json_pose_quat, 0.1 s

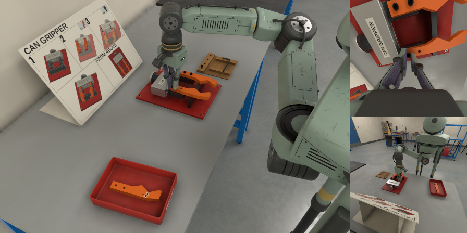R 685 -101 82, 0 0 -100, -100 2 0, 9. Base. Camera 185 507 712, 44 -55 -71, -79 -62 -2
{"arm": {"position": [0.685, -0.101, 0.082], "rotation": [0.002, 0.700, -0.714, -0.001], "gripper": 0.009}, "base": [0.000, 0.000, 0.000]}

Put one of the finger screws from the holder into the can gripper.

{"arm": {"position": [0.686, -0.101, 0.083], "rotation": [0.002, 0.596, -0.803, -0.001], "gripper": 0.014}}
